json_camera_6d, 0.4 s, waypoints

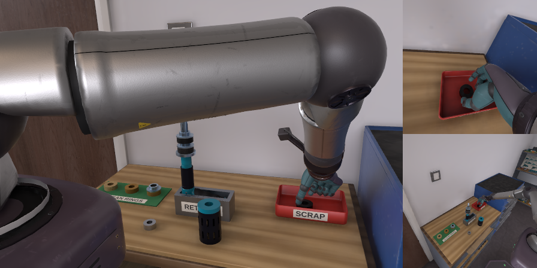R 273 161 836, -22 81 54, 72 -24 65, 31, tips 15 15 124, 15 78 125, 6 43 74, -10 40 64, -21 39 59. Base. Camera 466, -5 -95 -30
{"arm": {"position": [0.273, 0.161, 0.836], "rotation": [-0.657, -0.530, 0.536, 0.722, -0.239, 0.649], "gripper": 0.031, "thumb": [0.015, 0.015, 0.124], "index": [0.015, 0.078, 0.125], "middle": [0.006, 0.043, 0.074], "ring": [-0.010, 0.040, 0.064], "little": [-0.021, 0.039, 0.059]}, "base": [0.000, 0.000, 0.000]}

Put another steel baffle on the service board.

{"arm": {"position": [0.208, 0.059, 0.808], "rotation": [-0.619, -0.543, 0.567, 0.759, -0.229, 0.609], "gripper": 0.021, "thumb": [0.015, 0.022, 0.124], "index": [0.015, 0.073, 0.125], "middle": [0.007, 0.043, 0.074], "ring": [-0.010, 0.041, 0.066], "little": [-0.021, 0.040, 0.060]}, "base": [0.000, 0.000, 0.000]}
